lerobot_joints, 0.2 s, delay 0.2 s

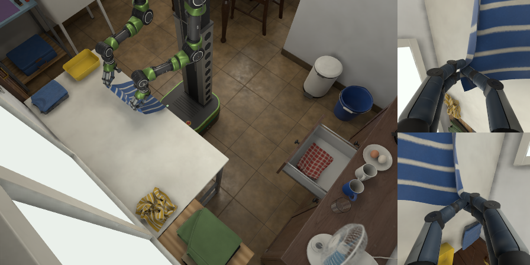R joints -9 -3 101 0 -98 -9, 530 -139 426, 62 20 -76, 73 24 65, 0, tips 0 -3 144, 12 3 147, -12 4 148. L joints -13 -2 101 0 -98 1, 529 120 426, 63 -13 -77, -75 16 -64, 0, tips 0 5 146, 12 -4 148, -12 -2 147. Torso joints 842. Base. Camera 840 990 1827, -29 -31 -91, -68 73 -3
{"right_j1.pos": -8.7, "right_j2.pos": -2.8, "right_j3.pos": 101.1, "right_j4.pos": -0.2, "right_j5.pos": -97.9, "right_j6.pos": -9.3, "right_grip.pos": 0, "right_thumb_x.pos": 0.0, "right_thumb_y.pos": -2.8, "right_thumb_z.pos": 144.3, "right_index_x.pos": 11.5, "right_index_y.pos": 2.5, "right_index_z.pos": 147.2, "right_middle_x.pos": -11.5, "right_middle_y.pos": 3.6, "right_middle_z.pos": 147.6, "left_j1.pos": -13.0, "left_j2.pos": -2.2, "left_j3.pos": 100.6, "left_j4.pos": -0.1, "left_j5.pos": -98.2, "left_j6.pos": 0.9, "left_grip.pos": 0, "left_thumb_x.pos": 0.0, "left_thumb_y.pos": 5.2, "left_thumb_z.pos": 145.5, "left_index_x.pos": 11.5, "left_index_y.pos": -4.4, "left_index_z.pos": 148.1, "left_middle_x.pos": -11.5, "left_middle_y.pos": -2.0, "left_middle_z.pos": 146.6, "t1.pos": 841.9, "forward.pos": 0.0, "left.pos": 0.0, "turn_left.pos": 0.0}

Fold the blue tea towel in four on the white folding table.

{"right_j1.pos": -8.8, "right_j2.pos": -3.2, "right_j3.pos": 101.8, "right_j4.pos": -0.2, "right_j5.pos": -98.0, "right_j6.pos": -9.3, "right_grip.pos": 0, "right_thumb_x.pos": 0.0, "right_thumb_y.pos": 22.5, "right_thumb_z.pos": 128.3, "right_index_x.pos": 11.5, "right_index_y.pos": -19.1, "right_index_z.pos": 134.7, "right_middle_x.pos": -11.5, "right_middle_y.pos": -19.8, "right_middle_z.pos": 134.6, "left_j1.pos": -13.1, "left_j2.pos": -2.7, "left_j3.pos": 101.3, "left_j4.pos": -0.2, "left_j5.pos": -98.3, "left_j6.pos": 1.0, "left_grip.pos": 0, "left_thumb_x.pos": 0.0, "left_thumb_y.pos": -21.6, "left_thumb_z.pos": 128.9, "left_index_x.pos": 11.5, "left_index_y.pos": 19.8, "left_index_z.pos": 134.6, "left_middle_x.pos": -11.5, "left_middle_y.pos": 18.8, "left_middle_z.pos": 134.9, "t1.pos": 841.9, "forward.pos": 70.5, "left.pos": 0.5, "turn_left.pos": 0.1}
